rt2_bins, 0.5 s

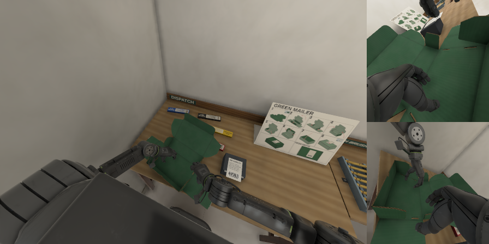R 323 53 128, 6 14 -99, 69 71 14, 50, tips 13 8 104, 18 71 105, 3 71 105, -11 72 102, -23 73 92. L 374 235 37, -2 -4 -100, -70 72 -2, 46, tips 13 -10 104, 18 -69 105, 3 -69 105, -10 -69 102, -23 -71 92. Base. Head 24 49. Camera 123 31 758, 59 26 -76, 40 -92 0

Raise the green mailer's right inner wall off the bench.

0 127 127 128 128 128 128 96 128 128 128 128 128 128 128 128 128 128 128 128 128 128 128 127 128 117 128 128 128 108 128 128 128 128 128 128 128 128 128 128 128 128 128 128 128 128 128 128 128 128
